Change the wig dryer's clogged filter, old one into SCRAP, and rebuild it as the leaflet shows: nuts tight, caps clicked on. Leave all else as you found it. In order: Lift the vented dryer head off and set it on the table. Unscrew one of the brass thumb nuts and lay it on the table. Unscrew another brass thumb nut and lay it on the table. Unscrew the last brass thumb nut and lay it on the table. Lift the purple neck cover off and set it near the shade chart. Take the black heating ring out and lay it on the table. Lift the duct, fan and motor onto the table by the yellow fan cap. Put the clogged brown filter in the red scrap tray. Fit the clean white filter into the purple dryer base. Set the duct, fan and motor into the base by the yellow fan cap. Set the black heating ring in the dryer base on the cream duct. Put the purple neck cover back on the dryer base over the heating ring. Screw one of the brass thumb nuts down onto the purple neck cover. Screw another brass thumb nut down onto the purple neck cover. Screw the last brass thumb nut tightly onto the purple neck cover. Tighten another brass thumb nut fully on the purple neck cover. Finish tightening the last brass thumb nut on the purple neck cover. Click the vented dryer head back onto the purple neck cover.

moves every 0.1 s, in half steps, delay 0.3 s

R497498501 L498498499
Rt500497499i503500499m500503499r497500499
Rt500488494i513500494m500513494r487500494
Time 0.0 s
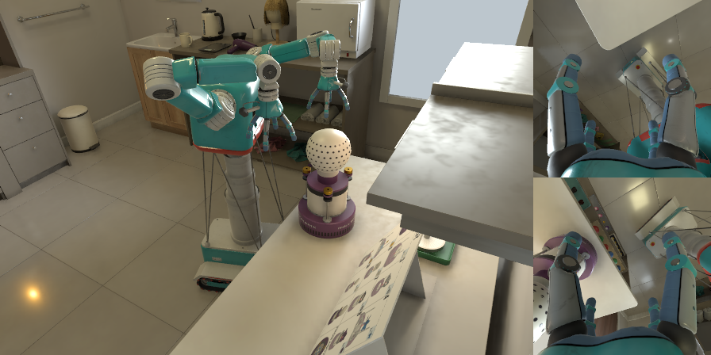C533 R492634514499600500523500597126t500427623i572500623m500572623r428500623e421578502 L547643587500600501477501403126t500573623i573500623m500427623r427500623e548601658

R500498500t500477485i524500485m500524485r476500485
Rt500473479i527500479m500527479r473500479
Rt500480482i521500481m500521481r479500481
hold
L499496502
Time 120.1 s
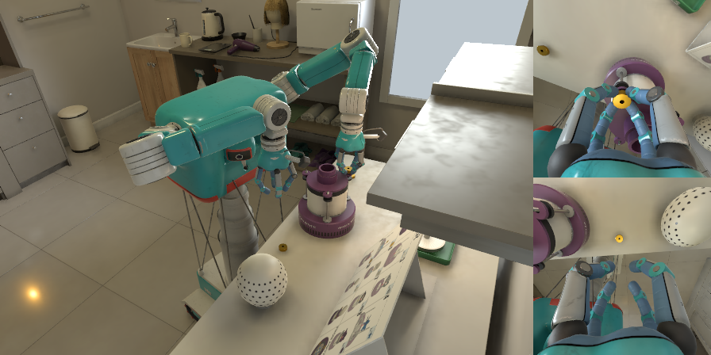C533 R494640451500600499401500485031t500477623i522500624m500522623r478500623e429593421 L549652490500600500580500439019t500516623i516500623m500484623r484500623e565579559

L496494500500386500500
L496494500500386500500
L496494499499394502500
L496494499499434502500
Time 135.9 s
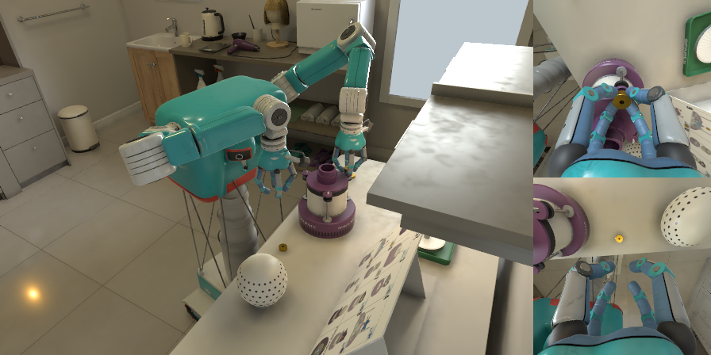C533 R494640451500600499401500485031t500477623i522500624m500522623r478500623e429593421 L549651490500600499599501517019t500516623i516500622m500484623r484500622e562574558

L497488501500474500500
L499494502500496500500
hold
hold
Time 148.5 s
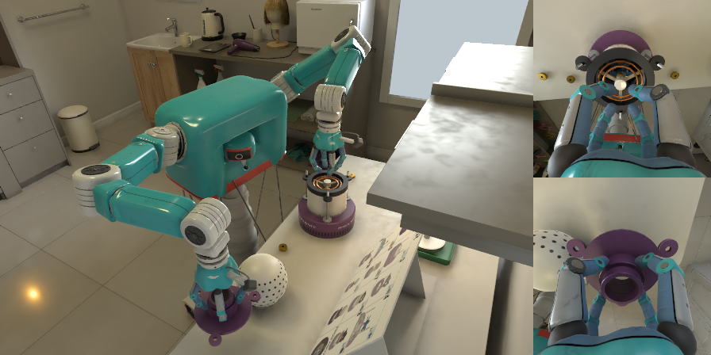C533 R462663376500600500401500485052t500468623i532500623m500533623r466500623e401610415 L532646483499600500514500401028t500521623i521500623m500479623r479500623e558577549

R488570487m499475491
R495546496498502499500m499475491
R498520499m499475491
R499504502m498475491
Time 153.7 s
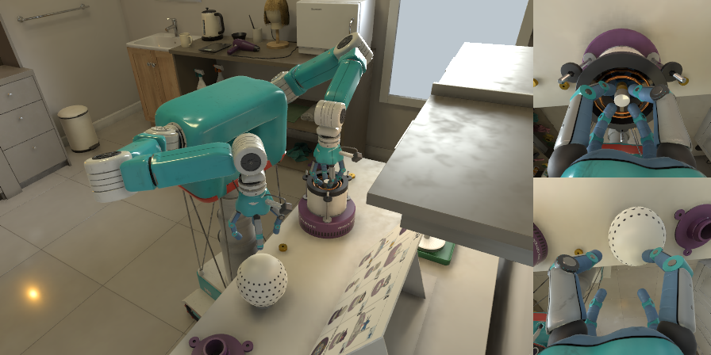C533 R484647424500600498401500485073t500456623i543500623m500543623r456500623e414599417 L532657483499600500514500401028t500521623i521500623m500479623r479500623e560582547

R501496503
Li502500501
hold
hold
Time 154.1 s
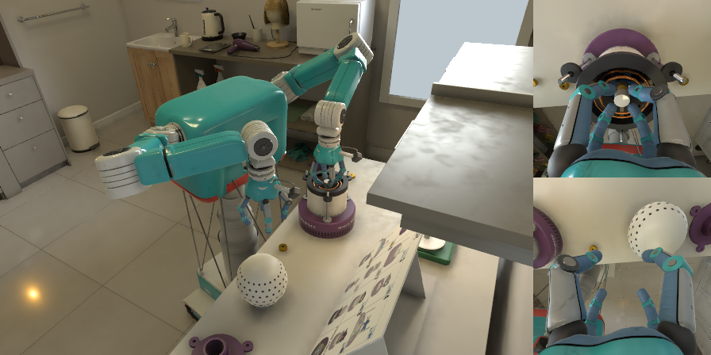C533 R487646430500600499401500486073t500456623i543500623m500543623r456500623e416599417 L532657483499600500514500401028t500521623i521500623m500479623r479500623e560582547

hold
R498500499
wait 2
Li501500501
hold
Lt500496500i497500500m500503500r504500500
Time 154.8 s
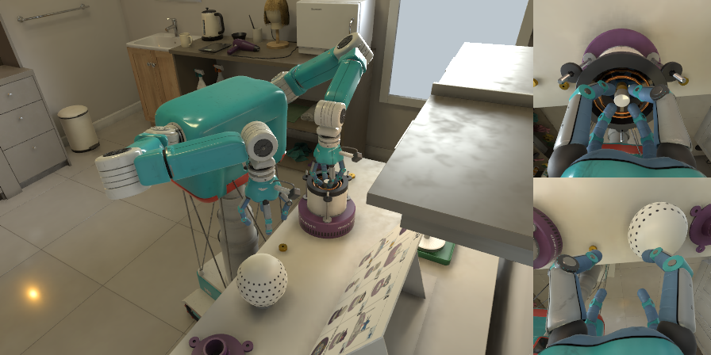C533 R487646430500600499401500485073t500456623i543500623m500543623r456500623e416599417 L532657483499600500514500401028t500521623i521500623m500479623r479500623e560582547

L499500502500498500500t500495500i495500500m500504500r505500500
Lt500495500i495500500r505500500
L497500501t500495500i495500500m500504500r505500500
Lt500499500i495500500m500504501r501500500
Li495500500m500502500
Lt500496498i496500498m500504498r505500497
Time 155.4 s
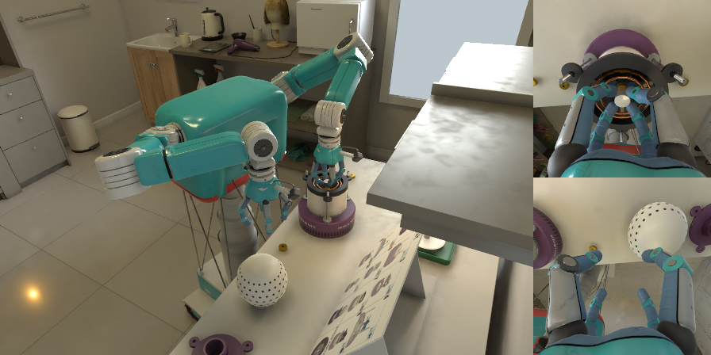C533 R487646430500600499401500485073t500456623i543500623m500543623r456500623e416599417 L533657483500600500515500401020t500516624i517500623m500483623r483500624e560582547

Lt500490496i490500495m500511494r514500494
Lt500486493i484500490m500517490r520500489
Lt500485492i482500489m500519489r521500488
L497496501r520500489
L499478502t500487493
L499456502
L501442503
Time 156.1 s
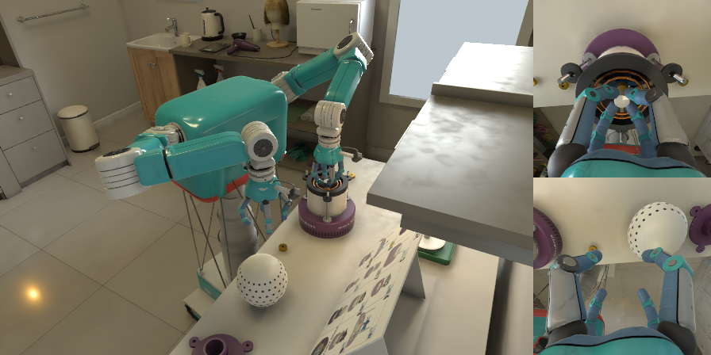C533 R487646430500600499401500485073t500456623i543500623m500543623r456500623e416599417 L532657483499600500515500401016t500514623i514500622m500485622r485500623e560582547

L504438506
L518452514
L538470524
L562488538e530496549
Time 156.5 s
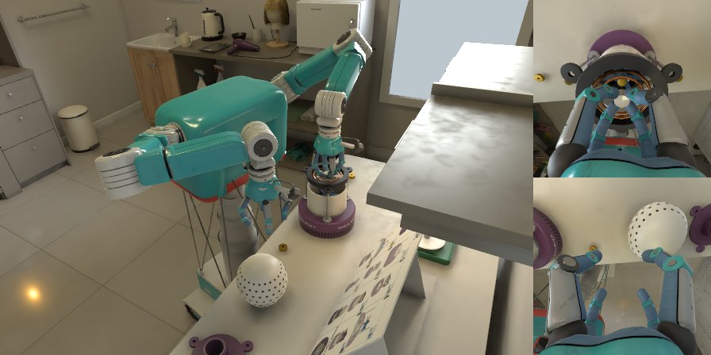C533 R487646430500600499401500485073t500456623i543500623m500543623r456500623e416599417 L533647484499600500514500401016t500514623i514500622m500485622r485500623e559578550

L582500548e538502560
L594506555
L599512559
L591522553
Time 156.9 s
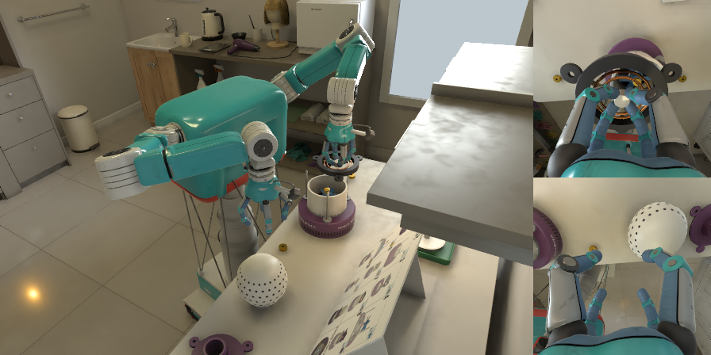C533 R487646430500600499401500485073t500456623i543500623m500543623r456500623e416599417 L546644491499600500515500401016t500514623i514500622m500485622r485500623e565577560

L578540548
L559566536
L542588525e523536511
L530604516e520540497
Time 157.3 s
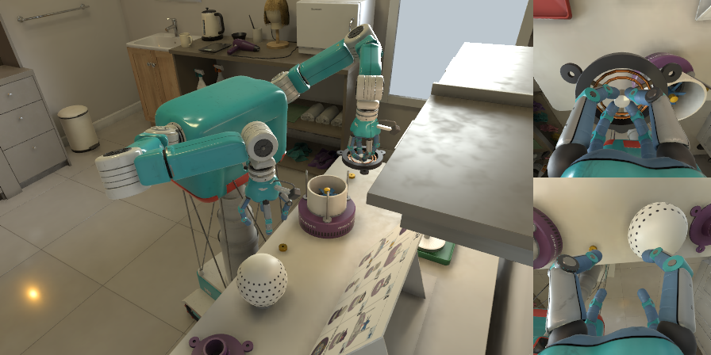C533 R487646430500600499401500485073t500456623i543500623m500543623r456500623e416599417 L565650502499600500514500401016t500514623i514500622m500485622r485500623e574582574

L523606513e519546490
L516604513501500498500
R499496502 L512592509
L505572504
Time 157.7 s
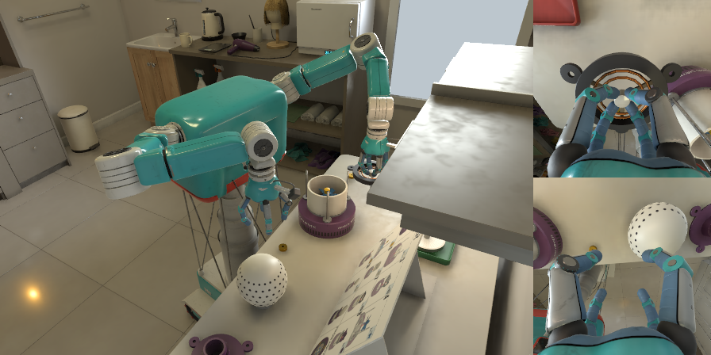C533 R487646430500600499401500485073t500456623i543500623m500543623r456500623e416599417 L573672507499600500514500401016t500514623i514500622m500485622r485500623e579592574

L502544501
L499520502
hold
hold
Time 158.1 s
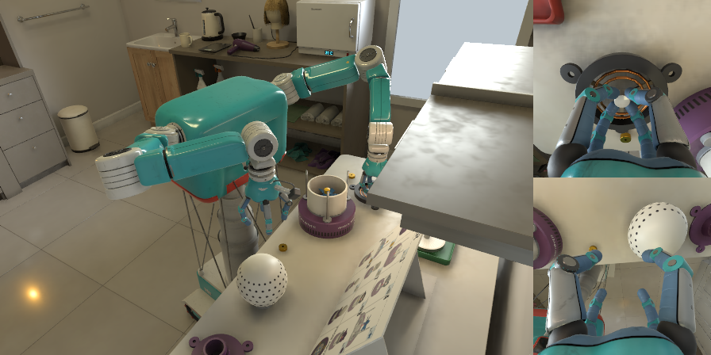C533 R487646430500600499401500485073t500456623i543500623m500543623r456500623e416599417 L575688508499600501514501401016t500514623i514500622m500485622r485500623e581600571

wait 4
L499494502
hold
hold
hold
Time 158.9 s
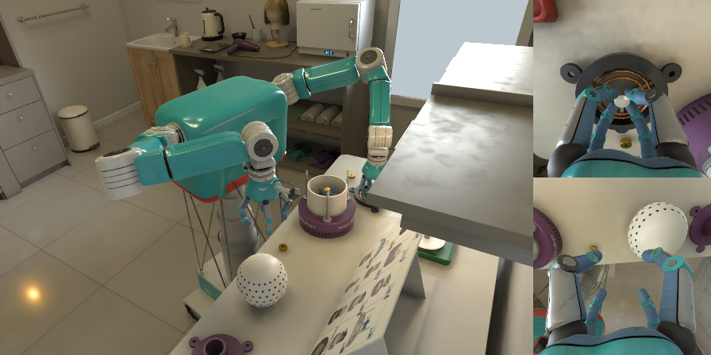C533 R487646430500600499401500485073t500456623i543500623m500543623r456500623e416599417 L575689508499600500514501401016t500514623i514500622m500485622r485500623e581600571

L498498499t500486493i483501491m499519490
L498502499m499519490
L499506502m499519490
L499506502t500486492m499519489
L499506502m499519489
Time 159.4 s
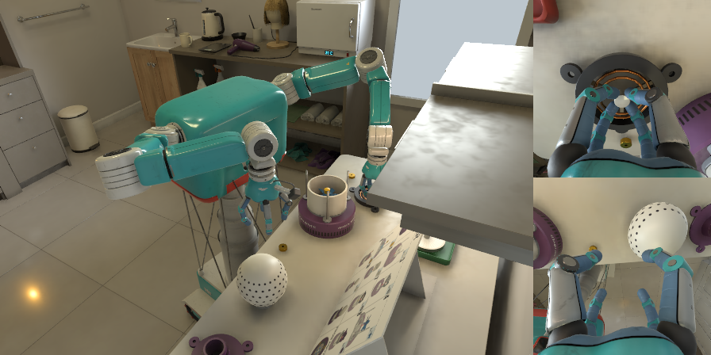C533 R487646430500600499401500485073t500456623i543500623m500543623r456500623e416599417 L575689507499600500514501401016t500514623i514500622m500485622r485500623e581600571

L499506502m499519489r519501490
L499506502m499519489r519501490
L499496502m499519489
Lm499519489
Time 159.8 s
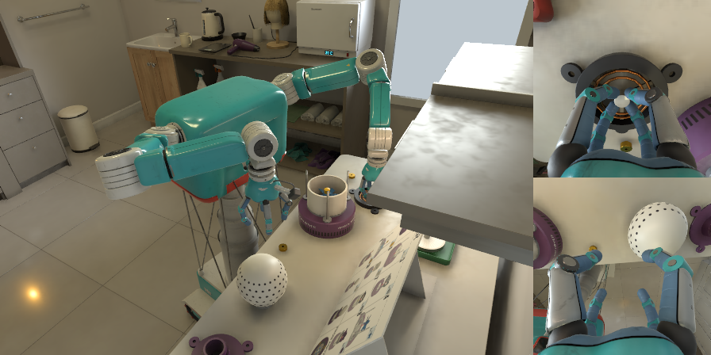C533 R487646430500600499401500485073t500456623i543500623m500543623r456500623e416599417 L575691508500600500514500401016t500514623i514500622m500485623r485500623e581601570

Lm499519489
Lm498519489
Lm498519489
Lm498519489
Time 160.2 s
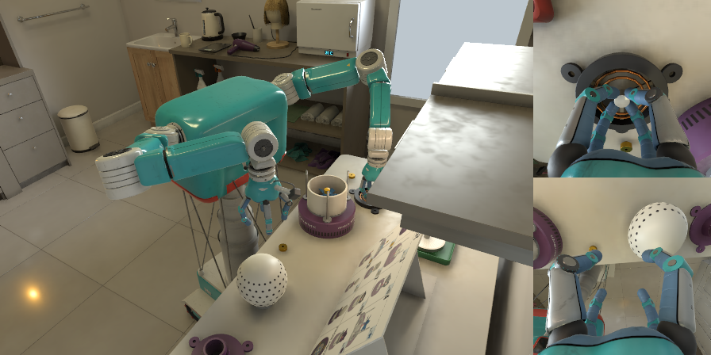C533 R487646430500600499401500485073t500456623i543500623m500543623r456500623e416599417 L575691508499600500514500401016t500514623i514500622m500485623r485500623e581601571

R504498506t500506500i494500500m500494500r506500500 Lt500491495i488500494m499513493r513500494
R517498522t500512500i488500500m500488500r512500500 Lt500498499i497500499m500503499r503500499
R533496541t500512500i488500500m500488500r512500500 L497492501t500501500i501500500m500499500r499500500
R551496561t500512500i488500500m500488500r512500500 L499476502t500502500i502500500m500498500r498500500
R564496577t500512500i488500500m500488500r512500500 L499456502t500503500i503500500m500497500r497500500
R571496586t500504500i496500500m500496500r505500500 L500438506t500504500i504500500m500496500r496500500
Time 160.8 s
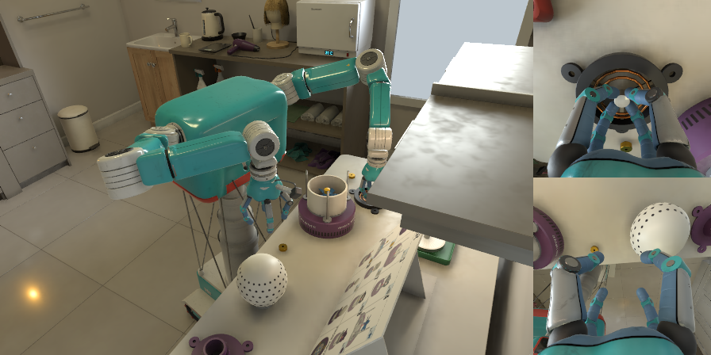C533 R490646433500600499401500485059t500464623i537500623m500536623r463500623e421599417 L575691508499600500514501401018t500515623i515500623m500484623r484500623e581601571

R574498590t500506498i490500497m500490497r510500497 L502428516m500497500r497500500
R575498588t500504500i495500500m500495500r505500500 L510414530t500503500i503500500
R576498590t500505499i493500498m500493498r507500498e594490550 L516404545m500499500
R576496590t500499501i502500501m500502501r499500501e591492558 L517400554r499500500
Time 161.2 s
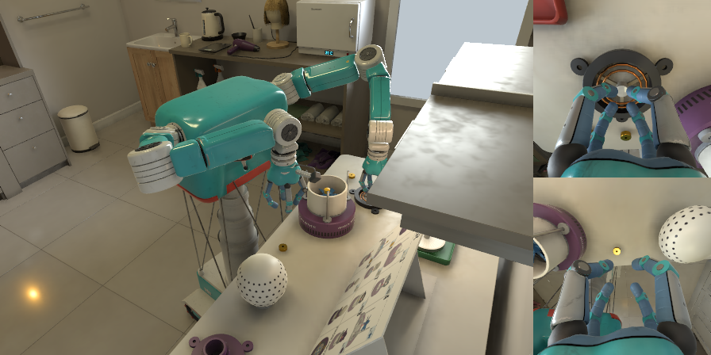C533 R504646449500600499401500485037t500475623i526500623m500526623r474500623e440598422 L575681508500600500514500401025t500519623i519500623m500480623r480500623e581596575

R574496590t500502499i497500499m500497499r503500499e586492564 L517402554
R567498580t500508496i488500495m500488495r512500495 L517412550
R555498567t500500501i500500501m500500501r500500501 L513426542
R540498550t500504499i494500498m500494498r507500498 L510444530
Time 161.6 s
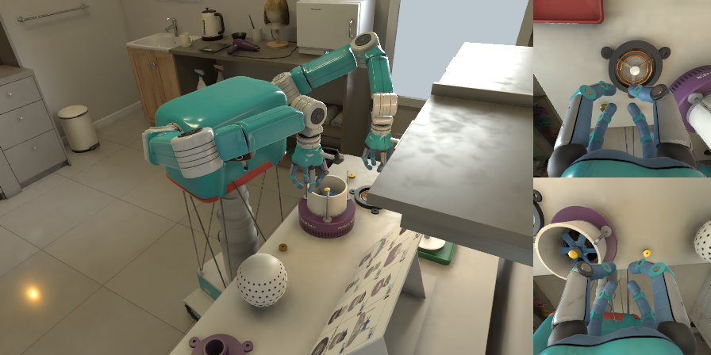C533 R521646469500600498401500485029t500479623i521500622m500521622r479500622e460596435 L579661518500600500514500401029t500521623i521500623m500479623r479500623e578587590

R524496531t500496502i506500503m500506503r494500503 L505464519500500500500
R511496515r495500502 L501480509
hold
hold
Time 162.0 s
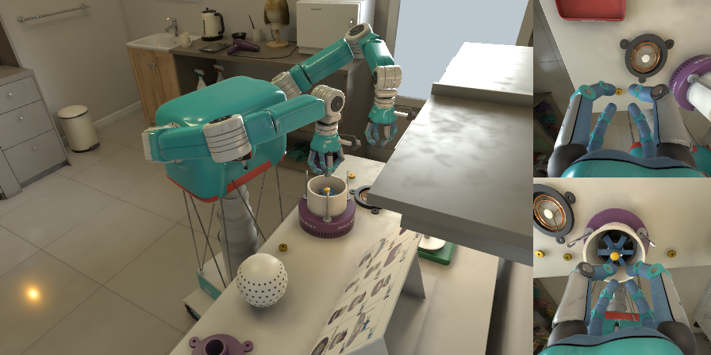C533 R532646482500600498401500485019t500483622i515500621m500515621r485500621e470596445 L581647526499600500514500401029t500521623i521500623m500479623r479500623e577585599

R498498499502500501500
hold
R497498501500500500500 Le496494499
L500500500
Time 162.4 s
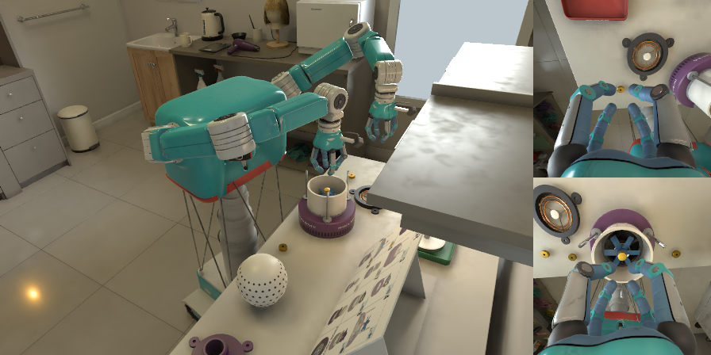C533 R533646483501600499401500485027t500480623i520500623m500520623r480500623e471596446 L582646526499600500514500401029t500521623i521500623m500479623r479500623e577585599

hold
R500496500 L499498502
hold
hold
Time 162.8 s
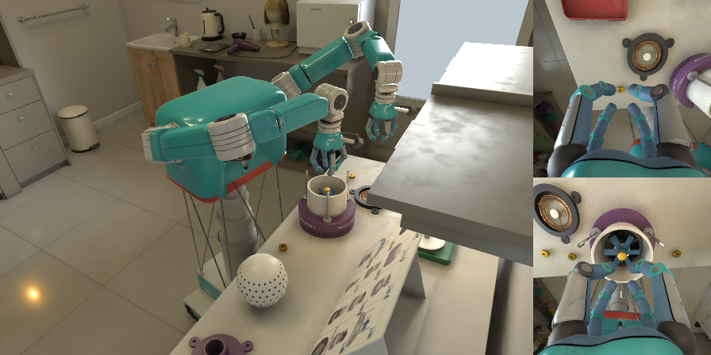C533 R533646483500600499401500485027t500479623i520500623m500520623r480500623e471596446 L582646526499600500514500401029t500521623i521500623m500479623r479500623e576584599

R498516499
R500538500
R500554500
R500558500
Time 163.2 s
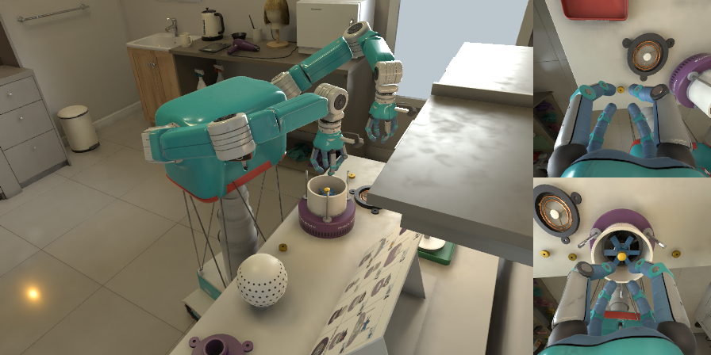C533 R533646483500600499401500485027t500479623i520500623m500520623r480500623e471597445 L582646526499600500514500401029t500521623i521500623m500479623r479500623e576584599

R499552502
R499540502
R499528502
R497520501
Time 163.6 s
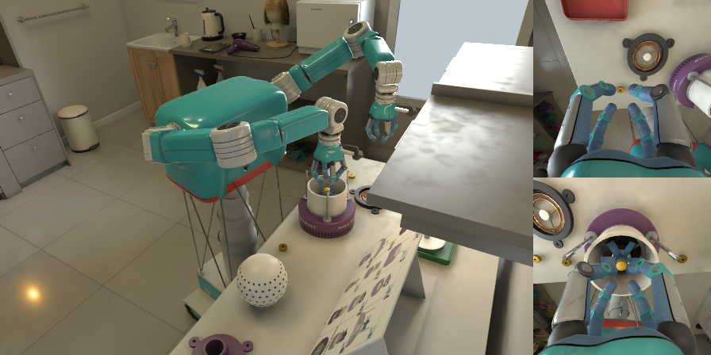C533 R533658482500600499401500485027t500479623i520500623m500520623r480500623e472603444 L582646526499600500514500401029t500521623i521500623m500479623r479500623e576584599

R497510501
hold
hold
hold
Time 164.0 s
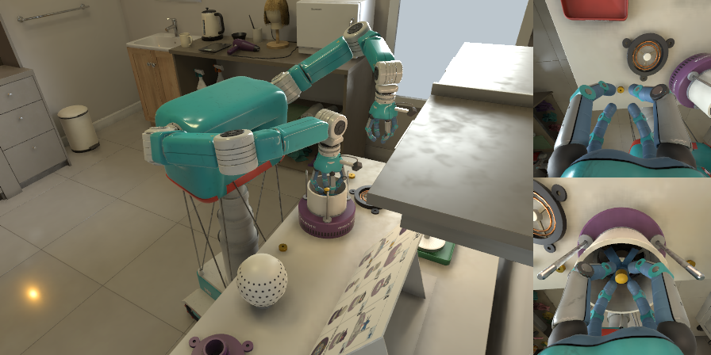C533 R533665483500600499401500485027t500479623i520500623m500520623r480500623e472606443 L582646526499600500514500401029t500521623i521500623m500479623r479500623e576584599

R499496502t500504500i495500500m500495500r505500500
R499496504
Rt500504500i495500500m500495500r505500500
Rt500504501i495500500m500495500r505500500
R499496502t500504501i495500500m500495500r506500500
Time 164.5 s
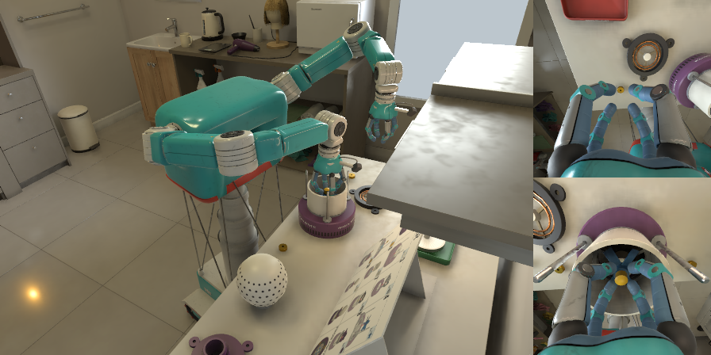C533 R533665483500600499401500485022t500482623i518500623m500517623r482500623e472606443 L582646526499600500514500401029t500521623i521500623m500479623r479500623e576584599

Rt500505500i495500500m500500499r501500500
Rt500506500i499500500m500500499r500500499
Rt500503498i495500497m500493497r507500497
Rt500507496i488500494m500485494r515500493
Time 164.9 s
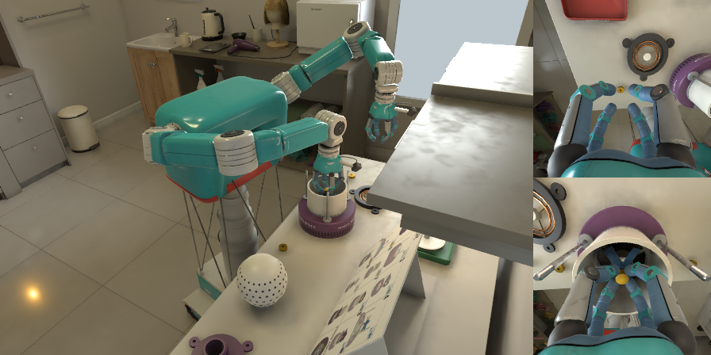C533 R533665483500600499401500485015t500487624i513500624m500516624r485500624e472605443 L582646526499600500514500401029t500521623i521500623m500479623r479500623e576584599

R497494501t500508494i486500492m500482492r517500491
R497476501m500484492r516500492
R497454501t500509495i486500492m500484491r517500491
R499440502t500509495i485501492m500482490r519501490
R499434502t500510495i484501491m500480489r520501489
R499434502t500511494i483501490m500479488r521501488
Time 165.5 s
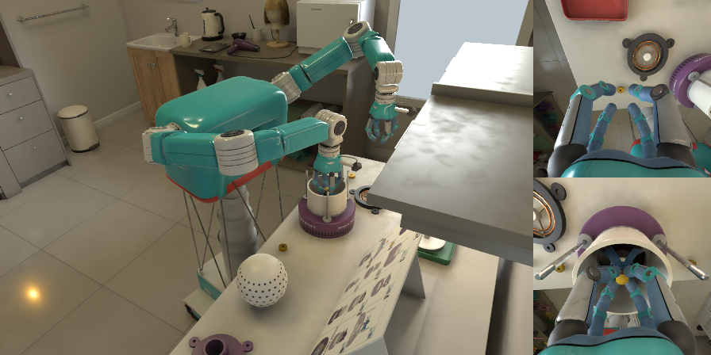C533 R533662483500600499401500485013t500488622i512500623m500514624r486500624e472603444 L582646526499600500514500401029t500521623i521500623m500479623r479500623e576584599

R497434501i483501490r521501488
R497434501i483501490m499480489r520501489
R497436501
R496436499
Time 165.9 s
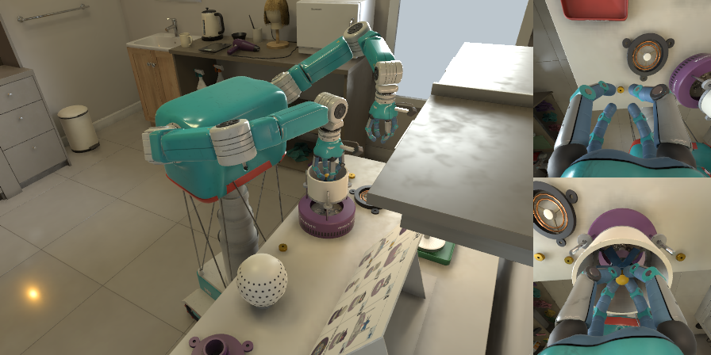C533 R533649483500600499401500485012t500489622i511500623m500514624r486500624e471597445 L582646526499600500514500401029t500521623i521500623m500479623r479500623e576584599

R495440491i483501490m499480488r521501488
R491458473i483501490m499480488r521501488
R488474450i484501490m499480488r521501488
R482492422i484502490m499480488r521502488
